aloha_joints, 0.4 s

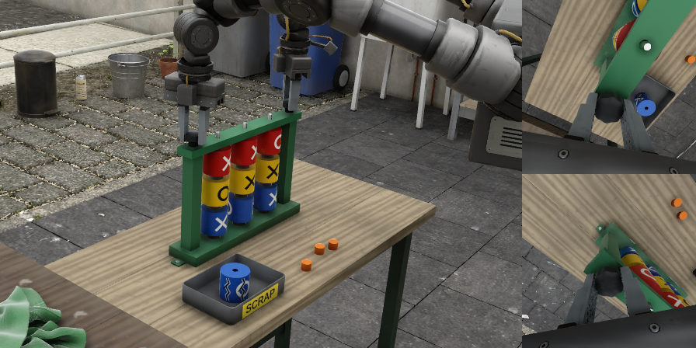R joints 113 1 -114 80 -71 26 130, 560 -43 278, 0 0 -100, -63 78 0, 29. L joints 114 16 -134 63 -66 37 -133, 656 275 276, 0 0 -100, -100 -1 0, 29. Torso joints 730. Base. Camera 56 1536 783, 31 -87 -38, -93 -36 6
[1.983, 0.275, -2.336, 1.107, -1.157, 0.637, -2.317, 0.27, 1.969, 0.020, -1.985, 1.404, -1.236, 0.459, 2.270, 0.27, 0.730, 0.000, 0.000, 0.000]

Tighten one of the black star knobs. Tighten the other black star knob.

[2.014, 0.254, -2.426, 1.137, -1.060, 0.687, -2.789, 0.17, 1.950, 0.025, -1.949, 1.391, -1.276, 0.438, 2.782, 0.17, 0.729, 0.000, 0.000, 0.000]
